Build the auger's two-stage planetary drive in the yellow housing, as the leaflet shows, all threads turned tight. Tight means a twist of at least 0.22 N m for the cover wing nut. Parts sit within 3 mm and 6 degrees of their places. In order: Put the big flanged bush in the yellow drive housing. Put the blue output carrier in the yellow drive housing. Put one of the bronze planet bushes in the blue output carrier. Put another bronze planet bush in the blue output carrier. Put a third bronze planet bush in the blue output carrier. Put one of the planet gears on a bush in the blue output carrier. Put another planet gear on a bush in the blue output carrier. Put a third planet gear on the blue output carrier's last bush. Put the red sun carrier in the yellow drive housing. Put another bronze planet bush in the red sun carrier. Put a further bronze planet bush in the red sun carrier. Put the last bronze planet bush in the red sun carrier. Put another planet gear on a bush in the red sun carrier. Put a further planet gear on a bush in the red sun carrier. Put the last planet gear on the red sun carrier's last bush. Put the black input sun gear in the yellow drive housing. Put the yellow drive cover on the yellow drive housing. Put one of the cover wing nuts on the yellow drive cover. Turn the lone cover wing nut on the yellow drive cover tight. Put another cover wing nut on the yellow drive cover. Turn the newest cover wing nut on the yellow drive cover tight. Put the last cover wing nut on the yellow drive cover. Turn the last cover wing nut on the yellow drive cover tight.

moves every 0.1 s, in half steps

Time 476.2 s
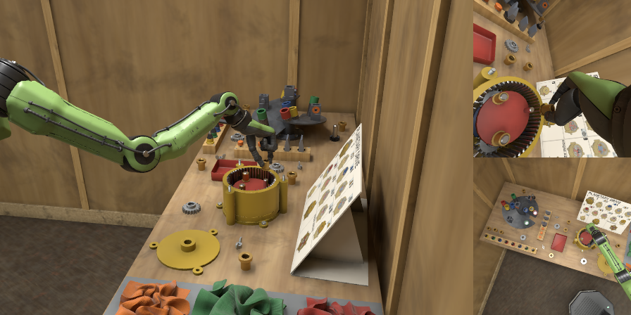C526 R520650556523593470579500561007t515531624i515561626m507545563r490543556e437619506

hold
R500516502500498500500i502490497
R499532506500496500500
R499540506500496500500
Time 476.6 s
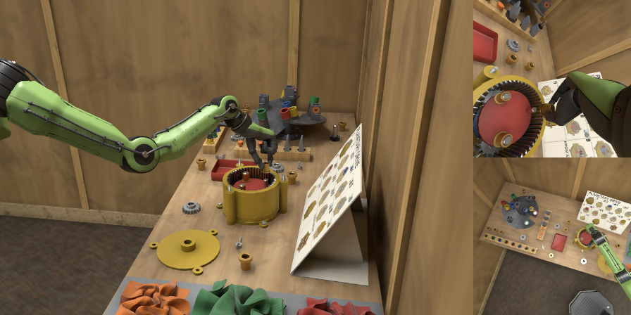C526 R520653556523593471578500562006t515532624i516561626m507545563r490543556e437620506

R499534504500496500500
R500520502
R500506502
hold
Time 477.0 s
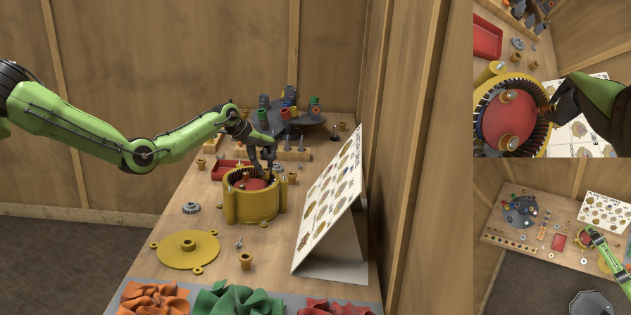C526 R520658557524593471577500563006t515532624i516561626m507545563r490543556e436621507

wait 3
R498502500
R498504500
R498506500
R500506500
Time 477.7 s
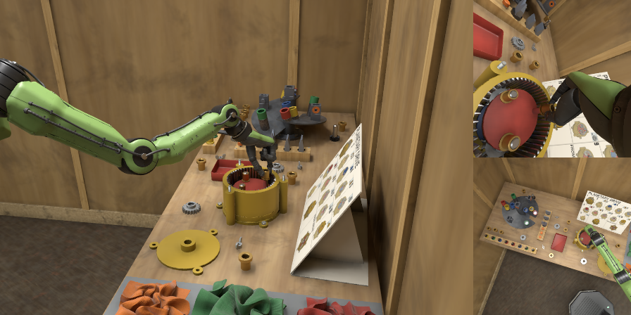C526 R520659557524593471577500564006t515532624i516561626m507545563r490543556e436621507

R500506502500498500500
R500506502
R500506502
R500506500
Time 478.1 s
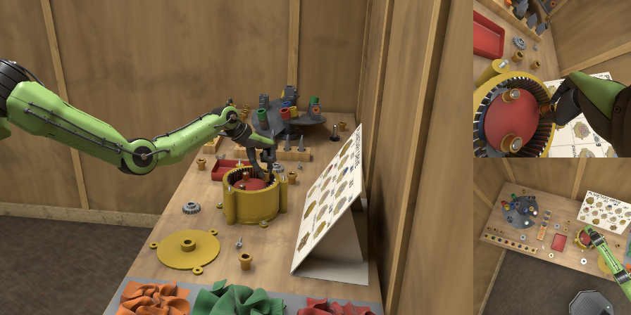C526 R520660557524593471577500564006t515532624i516561626m507545563r490543556e436621507

R500506500
R500506500
R498508500
R498508498
